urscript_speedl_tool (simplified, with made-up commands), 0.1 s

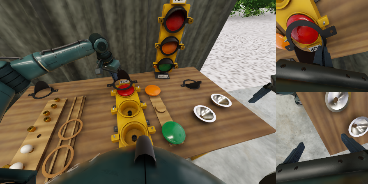R 463 282 186, 0 100 0, 0 0 100, 110. L -137 322 458, 11 97 23, -90 1 43, 4. Base. Head 3 44. Camera 1308, 0 69 72, 100 0 0

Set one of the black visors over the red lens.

right: speedl(in_tool([0.000, 0.000, 0.000, 0.00, 0.00, 0.00]), a=5)
right: rq_move(0)
left: speedl(in_tool([0.000, -0.008, 0.002, 0.01, 0.01, 0.08]), a=5)
left: rq_move(254)
set_base([0.000, 0.000, 0.00])
set_head([0.00, 0.00])
